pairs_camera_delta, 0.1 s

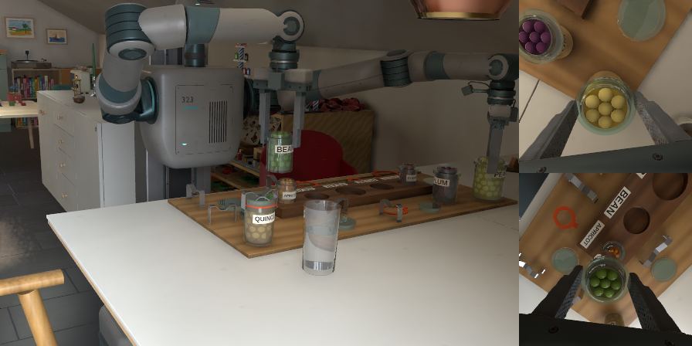R 49 -77 1308, -3 97 24, 88 14 -44, 71. L 621 -21 1498, -3 97 24, 34 -22 92, 87. Base. Camera 1171, 3 -97 -24

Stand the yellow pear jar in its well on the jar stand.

R: position x=+0 y=-1 z=+0 grip=-10 | L: position x=-4 y=-23 z=-7 rotation rx=+0.0 ry=+0.0 rz=+0.0 grip=-10 | base forward=+0 left=+0 turn_left=+0.0
